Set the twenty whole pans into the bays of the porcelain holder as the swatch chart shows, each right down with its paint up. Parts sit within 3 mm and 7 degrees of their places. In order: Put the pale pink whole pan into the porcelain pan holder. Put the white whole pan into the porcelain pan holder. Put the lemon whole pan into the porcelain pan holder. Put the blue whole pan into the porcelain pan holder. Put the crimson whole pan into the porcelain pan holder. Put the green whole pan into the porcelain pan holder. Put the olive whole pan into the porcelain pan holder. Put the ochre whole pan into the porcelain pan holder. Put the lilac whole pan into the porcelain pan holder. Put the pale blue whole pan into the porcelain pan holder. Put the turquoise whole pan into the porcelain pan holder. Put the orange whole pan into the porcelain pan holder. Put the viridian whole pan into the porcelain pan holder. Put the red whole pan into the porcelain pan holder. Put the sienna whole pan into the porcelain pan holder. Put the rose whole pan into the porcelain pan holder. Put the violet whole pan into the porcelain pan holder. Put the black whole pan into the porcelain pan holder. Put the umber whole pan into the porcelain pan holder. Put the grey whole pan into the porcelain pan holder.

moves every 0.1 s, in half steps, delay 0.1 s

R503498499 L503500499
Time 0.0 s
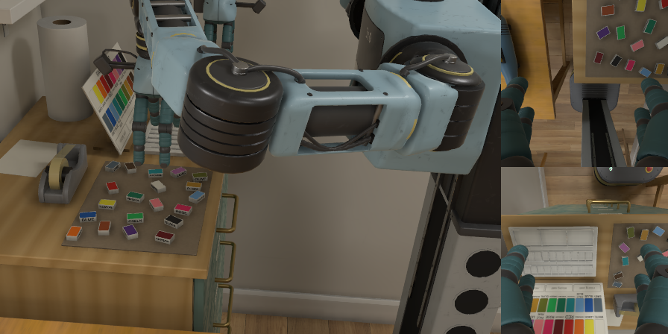C530 R493606548500600500496500400112t519434631i519566631m481566631r481434631e551563597 L474606453500600500504500600112t519566631i519434631m481434631r481566631e502562382

B499500504
B497498513
L502498496 B495496525
R504498497 B493494538
B491493550
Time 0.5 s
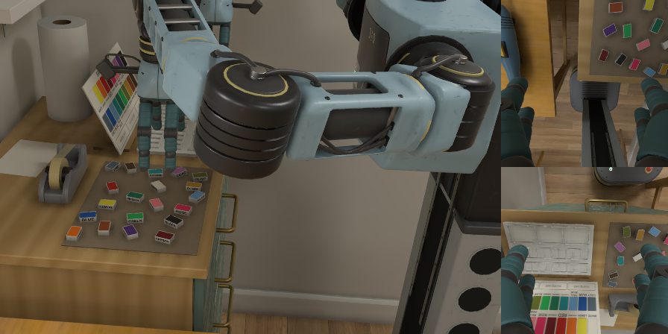C530 R490606544500600500503500400112t519434631i519566631m481566631r481434631e544563596 L478606447500600500498500600112t519566631i519434631m481434631r481566631e510562378

B488492560
B487491567
B486489572
B486489576
B485489578
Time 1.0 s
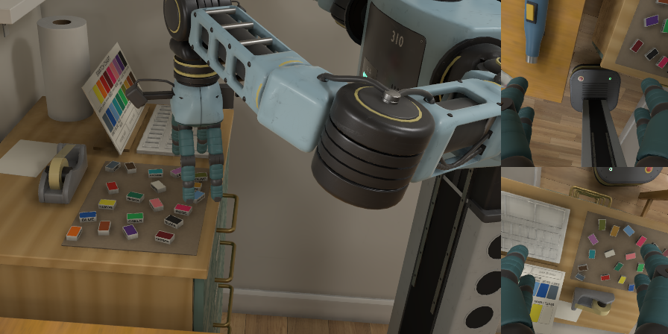C530 R482606523500600500528500404112t519434631i519566631m481566631r481434631e521563588 L494606427500600500473500596112t519566631i519434631m481434631r481566631e542562368

B485489577
L503500499 B486489574
B487490568
B488491560
B490493551
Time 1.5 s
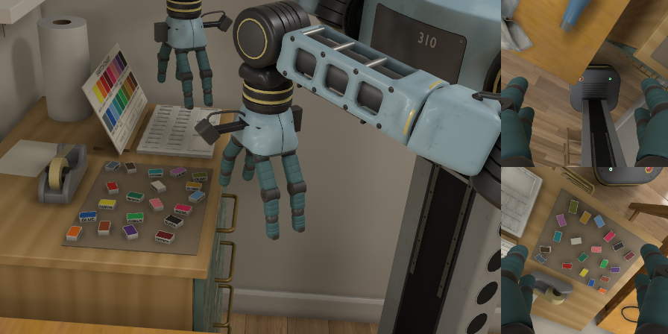C530 R479606501500600501552500414112t519434631i519566631m481566631r481434631e500563573 L516606411500600500449500586112t519566631i519434631m481434631r481566631e578562367

B493494540
B495496528
B497498515
hold
hold
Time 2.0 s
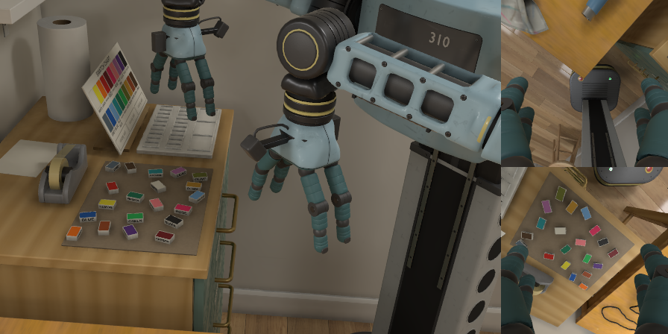C530 R479606493500600500559500419112t519434631i519566631m481566631r481434631e494563567 L524606407500600500441500581112t519566631i519434631m481434631r481566631e590562369

hold
hold
hold
R500516500501502498500t500512500i500488500m500488500r500512500
R496538500503504495500
R489572499508508489500t500511500i500489500m500489500r500511500
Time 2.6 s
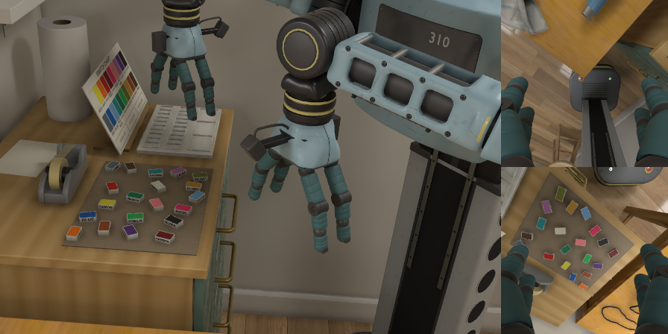C530 R479608493500600501559500419104t519440632i519561632m481561632r481439632e494563567 L524606407500600500441500581112t519566631i519434631m481434631r481566631e589562369

R483600498512510482500t500510499i500490499m500490499r500510499
R480622496515514476500t500511500i500490500m500490500r500510500
R477632497516516474500t500511500i500489500m500489500r500511500
R479630498515516476500t500512500i500489500m500489500r500511500
R483622498514514478500t500511500i500489500m500489500r500511500e469526447
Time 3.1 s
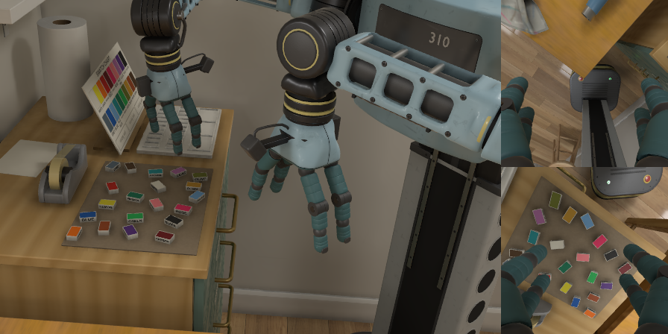C530 R475629492516598509552500414071t519457631i519545631m481545631r481455631e488568559 L524606407500600500441500581112t519566631i519434631m481434631r481566631e589562369

R488600498509512482500t500512500i500489500m500489500r500511500e475520450
R494576499507508488500t500505500i500489500m500489500r500511500
R497544501t500505500i500495500m500495500r500505500
R500520500501502498500t500503500i500495500m500495500r500505500
Rt500505499i500495499m500495499r500505499
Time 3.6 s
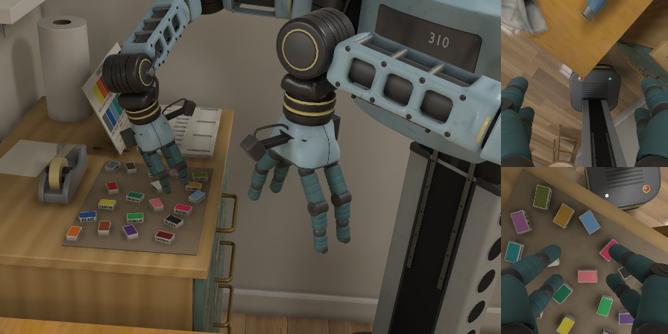C530 R473647492527595514546500411046t519469631i519532632m481532632r481468632e485571552 L524606407500600500441500581112t519566631i519434631m481434631r481566631e589562369

Rt500501500i500497500m500497500r500503500
hold
Rt500499500
hold
hold
R504498502
R504496500
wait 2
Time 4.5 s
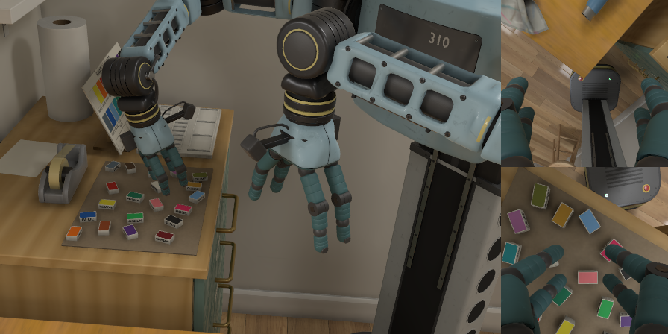C530 R473647492527595514546500411041t519471631i519529631m481529631r481471631e485571552 L524606407500600500441500581112t519566631i519434631m481434631r481566631e589562369

hold
R502500501
R501504498
R499508497
R497510494502498501500
R496510495
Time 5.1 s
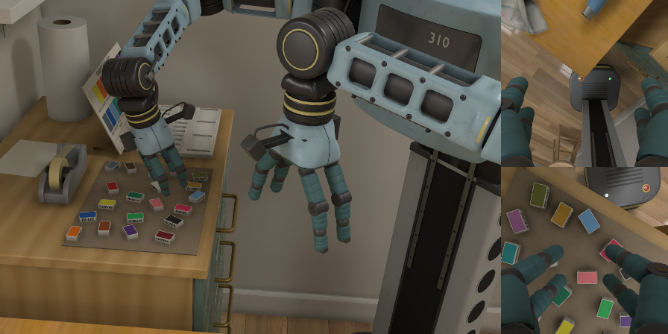C530 R473648492527595514546500411041t519471631i519529631m481529631r481471631e485571552 L524606407500600500441500581112t519566631i519434631m481434631r481566631e589562369

R497510494
R497510494
R497510494500500500500
R497510496
R499512497
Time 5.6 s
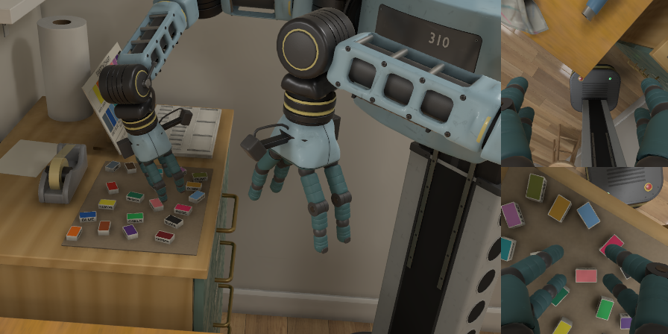C530 R471650491527595515546500411041t519471631i519529631m481529631r481471631e484572549 L524606407500600500441500581112t519566631i519434631m481434631r481566631e589562369

R501514498
R503514499
R502514501
R502512501
R502512501
